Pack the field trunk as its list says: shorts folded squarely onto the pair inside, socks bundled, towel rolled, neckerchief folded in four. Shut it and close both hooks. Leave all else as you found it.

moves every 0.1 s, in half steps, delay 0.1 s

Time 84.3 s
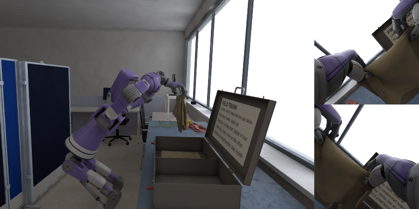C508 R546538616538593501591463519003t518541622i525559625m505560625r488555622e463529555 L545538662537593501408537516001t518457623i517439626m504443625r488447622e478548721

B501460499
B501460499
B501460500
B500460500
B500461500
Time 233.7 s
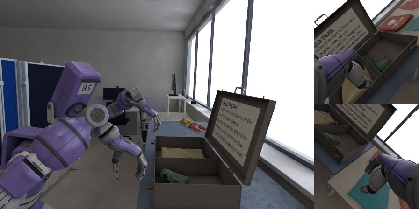C508 R480583409499600500597501524045t515517624i521577625m504577625r487577622e410576361 L492575533500600500403500525042t515482624i521424626m504424625r488424622e431560595

B498510502
B498508502
B499507501
B499506501
B499505501
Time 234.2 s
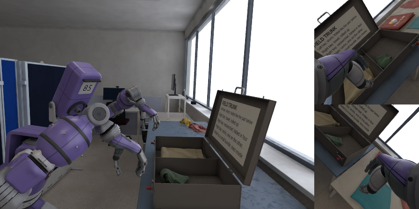C508 R479583414500600500597501525045t515517624i521577625m504577625r487577622e410576366 L491575538500600500403500525042t515482624i521424626m504424625r488424622e430560601

B499504501
hold
hold
B500501500
hold
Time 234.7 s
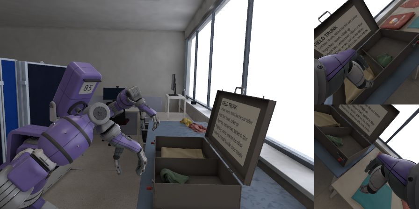C508 R479583416499600500597501525045t515517624i521577625m504577625r487577622e410576368 L491575540500600500403500525042t515482624i521424626m504424625r488424622e429560602

B500502500
B500504500
B501505500
B501506500
B501507500
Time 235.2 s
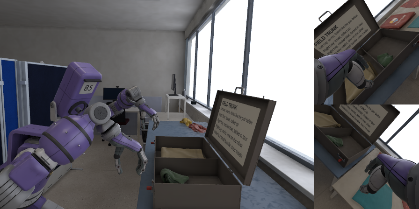C508 R479583417500600500597501525045t515517624i521577625m504577625r487577622e410576369 L491575541500600500403500525042t515482624i521424626m504424625r488424622e429560604

B501508500
B501509500
B501510500
B501511500
B502513500
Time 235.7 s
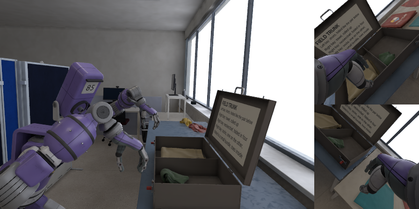C508 R480583422499600500597501525045t515517624i521577625m504577625r487577622e411576374 L491575546500600500403500525042t515482624i521424626m504424625r488424622e430560608

B502514500
B502515500
B502516500
B502517500
B502518500
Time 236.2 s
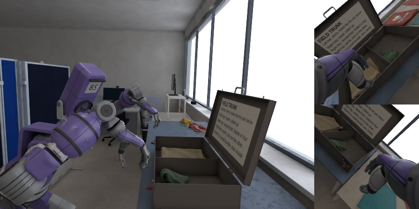C508 R481583430499600500597501525045t515517624i521577625m504577625r487577622e412576381 L492575554500600500403500525042t515482624i521424626m504424625r488424622e431560616

B502519501
B502520501
B503521500
B503522500
B503523500
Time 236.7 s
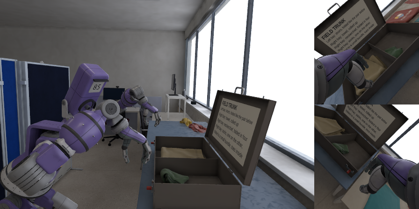C508 R482583441500600500597501525045t515517624i521577625m504577625r487577622e413576391 L494575565500600500403500524042t515482624i521424626m504424625r488424622e432560626

B503524500
B503525500
B503526500
B503526501
B503528501
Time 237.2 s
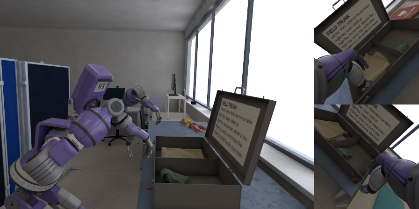C508 R484583454499600500597501525045t515517624i521577625m504577625r487577622e415576404 L495575578500600500403500524042t515482624i521424626m504424625r488424622e434560639

B503528500
B504530500
B504530500
B504531500
B504532500
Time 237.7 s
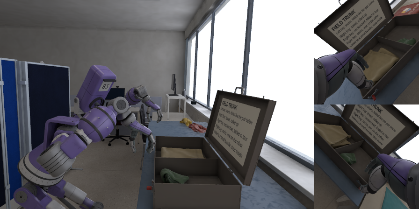C508 R486583469499600500597501525045t515517624i521577625m504577625r487577622e417576420 L497575593500600500403500524042t515482624i521424626m504424625r488424622e435560654

B504533501
B504533501
B504534500
B504535500
B504536500
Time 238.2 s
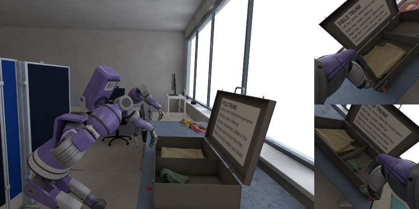C508 R488583487499600500597501526045t515517624i521577625m504577625r487577622e419576437 L499575611500600500403500524042t515482624i521424626m504424625r488424622e437560672

B504536500
B504537500
B505538501
B505538501
B505538500
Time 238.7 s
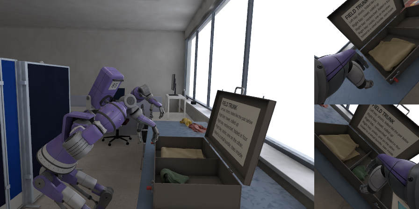C508 R491583507500600500597501526045t515517624i521577625m504577625r487577622e421576457 L501575631500600500403500524042t515482624i521424626m504424625r488424622e439560691

B504539500
B504539500
B505540501
B505540501
B505541500
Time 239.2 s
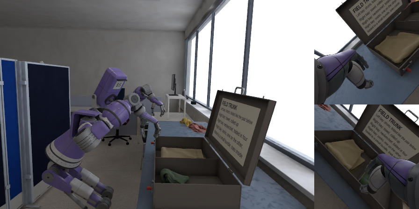C508 R493583528500600500597501526045t515517624i521577625m504577625r487577622e424576477 L503575652500600500403500524042t515482624i521424626m504424625r488424622e441560712

B505542500
B505541500
B505542501
B505541501
B505542501
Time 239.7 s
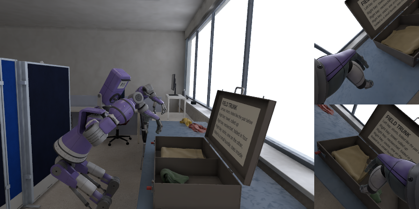C508 R496583550499600500597501526045t515517624i521577625m504577625r487577622e426576499 L506575674500600500403500524042t515482624i521424626m504424625r488424622e444560734

B505542500
B505542500
B505543500
B505544500
B505544500
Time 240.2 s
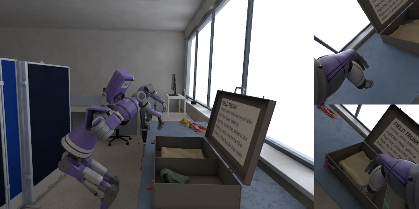C508 R498583572499600500597501526045t515517624i521577625m504577625r487577622e429576522 L508575696500600500403500524042t515482624i521424626m504424625r488424622e446560756

B505543501
B506542501
B506542501
B505542500
B505543500
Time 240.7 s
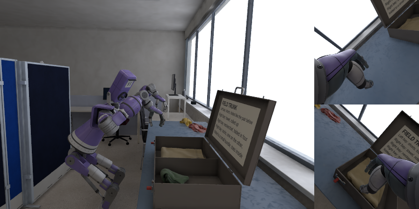C508 R501583596499600500596501526045t515517624i521577625m504577625r487577622e432576545 L511575720500600500403500523042t515482624i521424626m504424625r488424622e449560779

B505543500
B505542501
B505543501
B505541500
B505542500
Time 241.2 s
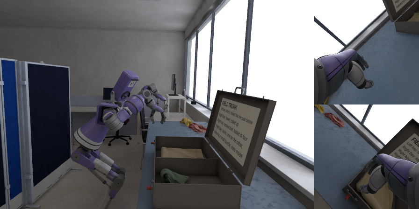C508 R504583619499600500596501527045t515517624i521577625m504577625r487577622e435576567 L513575743500600500403500523042t515482624i521424626m504424625r488424622e451560802

B505542500
B505542501
B505541500
B505540500
B505541500
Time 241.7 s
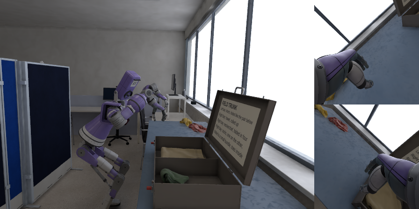C508 R506583640499600500596501527045t515517624i521577625m504577625r487577622e437576589 L516575765500600500403500523042t515482624i521424626m504424625r488424622e453560824

B505539501
B505539501
B504539500
B504539500
B504538500
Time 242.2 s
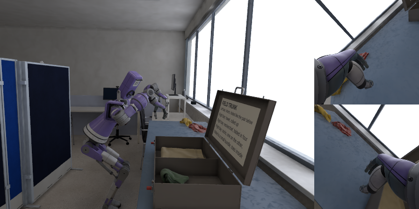C508 R508583662499600500596501527045t515517624i521577625m504577625r487577622e440576611 L518575786500600500403500523042t515482624i521424626m504424625r488424622e455560846

B505538501
B505536501
B504535500
B504535500
B504535500
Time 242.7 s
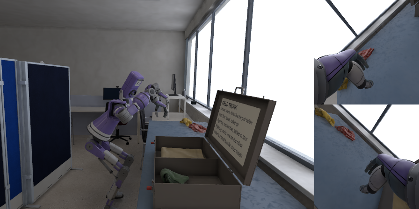C508 R510583681499600500596501527045t515517624i521577625m504577625r487577622e442576631 L520575805500600500403500523042t515482624i521424626m504424625r488424622e457560865

B504534501
B504533500
B504532500
B504532500
B504532501
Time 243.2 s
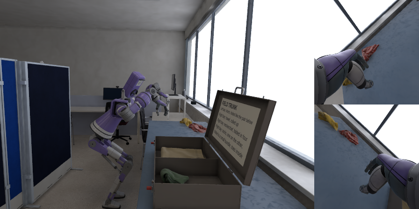C508 R512583699499600500596501527045t515517624i521577625m504577625r487577622e444576649 L521575823500600500403500523042t515482624i521424626m504424625r488424622e459560883

B504531500
B504529500
B503528500
B503527501
B503527501
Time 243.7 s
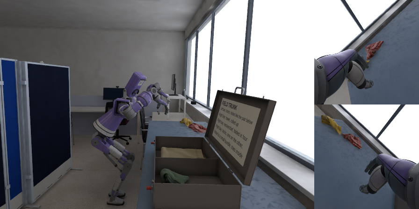C508 R514583715499600500596501527045t515517624i521577625m504577625r487577622e446576665 L523575839500600500403500523042t515482624i521424626m504424625r488424622e460560900

B503527500
B503525500
B503524500
B503523500
B503522500
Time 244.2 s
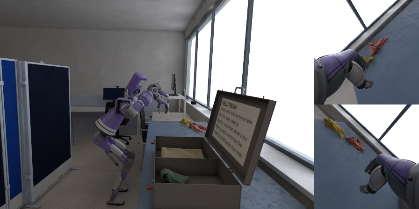C508 R515583729499600500596501527045t515517624i521577625m504577625r487577622e447576679 L524575853500600500403500523042t515482624i521424626m504424625r488424622e462560913

B503521500
B502520500
B502519500
B502518501
B502517501
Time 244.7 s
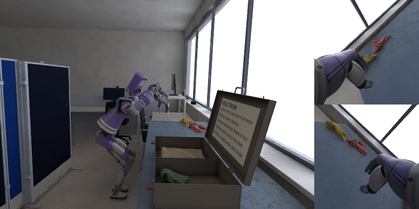C508 R517583740500600500596501527045t515517624i521577625m504577625r487577622e448576690 L525575864500600500403500523042t515482624i521424626m504424625r488424622e463560924

B502516500
B502515500
B502514500
B501512500
B501511500
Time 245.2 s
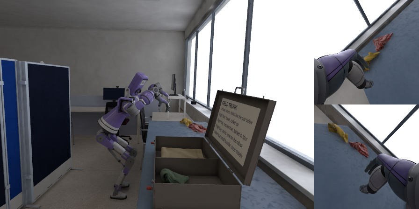C508 R518583748499600500596501527045t515517624i521577625m504577625r487577622e449576698 L526575872500600500403500522042t515482624i521424626m504424625r488424622e463560933

B501510500
B501510500
B501509500
B501507500
B501505500
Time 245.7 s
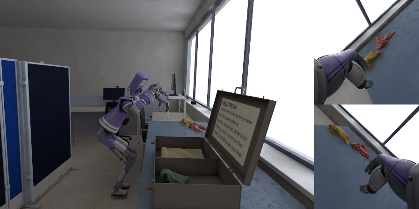C508 R518583753499600500596501527045t515517624i521577625m504577625r487577622e450576703 L527575877500600500403500522042t515482624i521424626m504424625r488424622e464560938

B501504500
B501504500
hold
hold
hold
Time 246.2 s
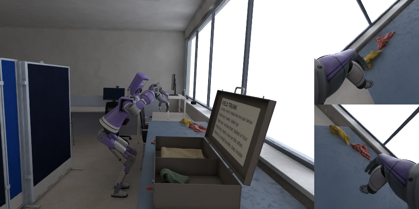C508 R518583755499600500596501527045t515517624i521577625m504577625r487577622e450576706 L527575879500600500403500522042t515482624i521424626m504424625r488424622e464560941

hold
hold
L502502500i500501500r500501500
L508506495m500501500r500504500
L519512487t501491499i500506499m500502500
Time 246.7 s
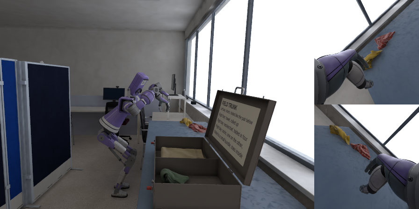C508 R518583755499600500596501527045t515517624i521577625m504577625r487577622e450576706 L527575879500600500403500522042t515482624i521425626m504424625r488425622e464560940

L530522480500498500500t500498500i500503500r500502500
L540530475t500495499i500504499r500501500
L546534469500498500500t501484496i500510498m500506499
L551536466500496500500t500499500i500501500m500501500
L555538464t501492499i500505500m500503500
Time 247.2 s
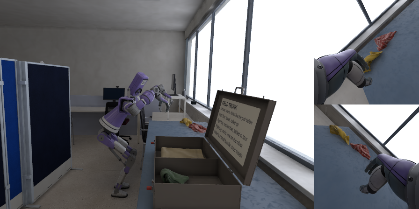C508 R518583755499600500596501527045t515517624i521577625m504577625r487577622e450576706 L537582873499600500402499521023t516469622i521434624m504429625r488428622e471561936

L553538466500498498500t499510502i500494501m500499501
L555540466500496498500e537508467
L553538466e535504464
L553538464
L553538466500498500500
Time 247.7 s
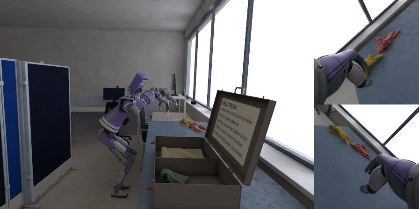C508 R518583755500600500596501527045t515517624i521577625m504577625r487577622e450576706 L551593863500600500402500518034t515477624i521429625m504428625r488428622e481563927

L555538466500496500500
L553538466500496498500
L553538466500496498500
L553538466
L553538466500498498500
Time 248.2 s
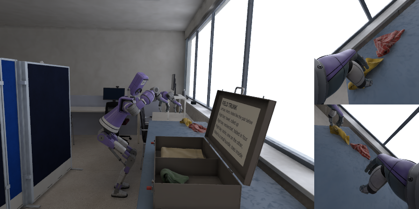C508 R518583755500600500596501527045t515517624i521577625m504577625r487577622e450576706 L565603854499600500401499515034t515478624i521429625m504428625r488428622e491567915

L553538466498496498500
L555538466e526510442
L553536466500496498500
L546530469
L540528475
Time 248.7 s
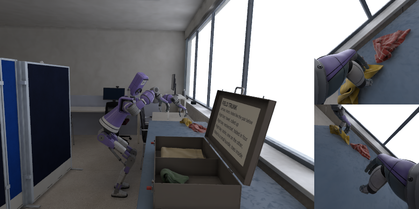C508 R518583755499600500596501527045t515517624i521577625m504577625r487577622e450576706 L579613845500600500401500512034t515478624i521429625m504428625r488428622e498571899

L529520482
L519512487500498498500
L509506493
hold
L500500500
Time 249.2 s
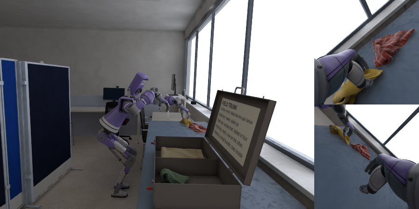C508 R518583755499600500596501527045t515517624i521577625m504577625r487577622e450576706 L585617841500600500401500511034t515478624i521429625m504428625r488428622e501574890

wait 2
L502506498
L504514496
L504524494500500502500
L504532494
L505536492
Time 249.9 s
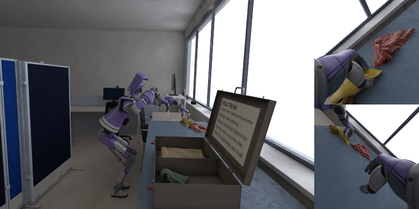C508 R518583755499600500596501527045t515517624i521577625m504577625r487577622e450576706 L585619840500600500401500511034t515478624i521429625m504428625r488428622e501575888

L505540490
L505542492
L504542496
L502538498
L500532500
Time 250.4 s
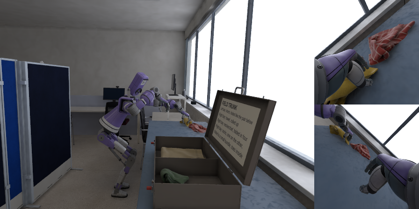C508 R518583755499600500596501527045t515517624i521577625m504577625r487577622e450576706 L587630839500600500401500511034t515478624i521429625m504428625r488428622e501581886

L500524500
L500514500
L500508500
hold
hold
